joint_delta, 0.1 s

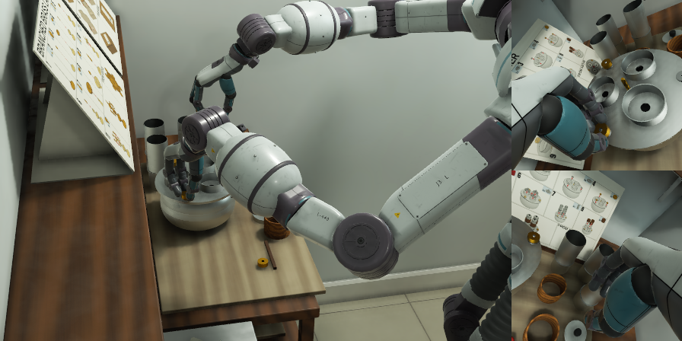R joints 72 51 -61 98 48 -67 42, 782 -269 204, -1 0 -100, 100 6 -1, 32, tips 21 31 153, 34 84 155, 9 84 154. L joints 61 25 -43 86 49 -71 -3, 801 57 156, 0 2 -100, -75 66 1, 14, tips 22 -40 154, 35 -78 156, 9 -72 154. Torso joints 540. Base. Camera 451 1608 1174, 10 -85 -52, -99 -12 1

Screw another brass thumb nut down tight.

R500501500501501500500500t500500500i500500500m500500500 L531497498428667489246486t499496500i499508498m500498501 B500500500
